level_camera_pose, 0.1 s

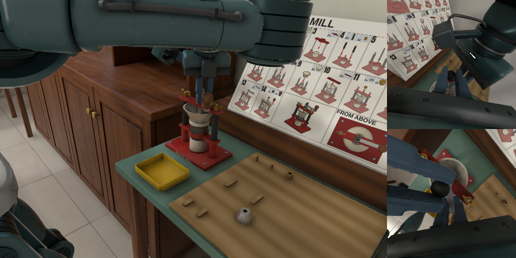R 35 270 687, -1 99 11, 99 0 16, 13. L 24 202 735, 82 42 -38, -42 -1 -91, 17. Base. Camera 466, 2 47 88, 100 -3 0
R509568422499599511599500516013 L506550434582542462458499409017 B500500500

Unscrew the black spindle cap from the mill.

R509568422498599510599500516000 L505551434582543461458499409000
